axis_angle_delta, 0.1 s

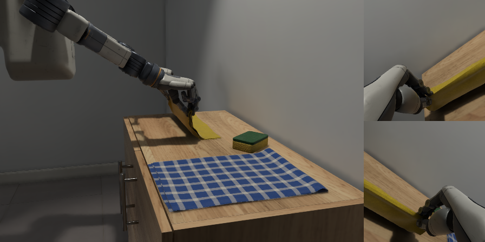R 442 -334 86, 37 -1 -93, 93 -1 37, 0, tips 15 37 125, 25 48 125, 7 48 126, -10 43 56, -22 42 51. L 439 -68 85, 35 0 -94, -94 -2 -35, 0, tips 14 -38 125, 25 -48 125, 5 -51 125, -10 -43 56, -22 -42 51. Camera 179 -1264 309, 24 94 -25, 97 -24 0

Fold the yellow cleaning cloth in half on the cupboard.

right position: -3.5 0.0 -2.8; rotation: 0.00 -1.00 0.00 2.1; thumb: 0.2 1.9 -0.6; index: -0.3 -0.8 -0.3; middle: -0.2 -0.8 -0.4; ring: 0.0 0.0 0.0; little: 0.0 0.0 0.1
left position: -3.6 0.0 -2.9; rotation: 0.07 -0.95 0.30 1.7; thumb: 0.2 -1.7 -0.6; index: -0.4 0.8 -0.3; middle: 0.0 0.7 -0.3; ring: -0.1 0.0 0.0; little: 0.1 0.1 0.1
